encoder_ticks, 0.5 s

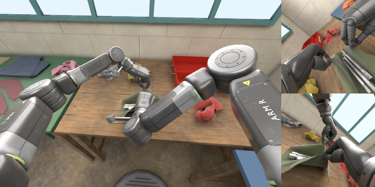R joints 99 0 -122 118 -153 108 -46, 438 17 927, 54 -7 -84, 83 -11 55, 0, tips 15 40 125, 21 50 126, 5 48 125, -12 47 122, -28 49 110. L joints 75 24 -71 69 109 -65 -57, 541 18 925, 0 -18 -98, 1 98 -18, 0, tips 13 -42 123, 16 -57 124, 7 -45 63, -10 -43 56, -22 -41 51. Torso joints 290. Base. Head 4 46. Camera 95 7 1378, 66 5 -75, 7 -100 0
3169,2049,657,3392,308,3277,1525,0,15,40,125,21,50,126,5,48,125,-12,47,122,-28,49,110,2897,2324,1240,2835,3284,1310,1405,0,13,-42,123,16,-57,124,7,-45,63,-10,-43,56,-22,-41,51,290,0,0,2048,2094,2572

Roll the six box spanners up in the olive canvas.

3164,2029,667,3406,323,3309,1536,0,18,66,114,19,34,119,5,41,122,-12,47,122,-28,50,110,2870,2348,1256,2890,3294,1341,1415,0,18,-65,112,21,-34,114,7,-45,63,-10,-43,56,-21,-41,51,290,0,0,2048,2095,2572
